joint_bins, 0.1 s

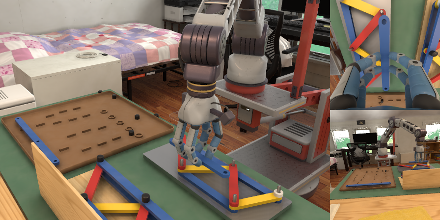R joints -30 48 67 0 65 30, 920 347 103, 0 0 -100, 100 0 0, 14, tips 18 -15 146, 18 16 147, -18 16 146, -18 -15 146. Torso joints 291. Base. Camera 1381 802 508, -57 -71 -42, -78 62 1

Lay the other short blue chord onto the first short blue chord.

126 130 128 128 126 130 1 128 128 128 128 128 128 128 128 128 128 128 128 128 128 128 128
